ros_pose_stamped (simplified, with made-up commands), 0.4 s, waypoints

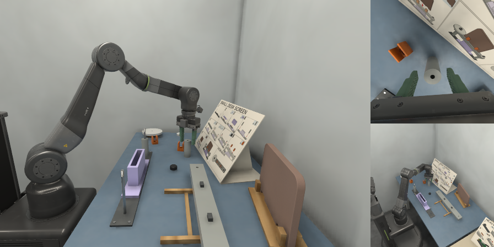R 577 242 83, 0 0 -100, 77 -64 0, 59. Base. Camera 507 -652 405, 6 97 -25, 100 -6 3
pose: {position: {x: 0.5768, y: 0.2417, z: 0.0829}, orientation: {x: -0.906, y: -0.424, z: 0.002, w: 0.000}}
gripper: {position: 0.0589}
base: {forward: 0.0000, left: 0.0000, turn_left: 0.000}

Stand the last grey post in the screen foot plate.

pose: {position: {x: 0.5771, y: 0.2421, z: 0.0749}, orientation: {x: -0.906, y: -0.424, z: 0.002, w: 0.000}}
gripper: {position: 0.0189}
base: {forward: 0.0002, left: 0.0002, turn_left: 0.000}
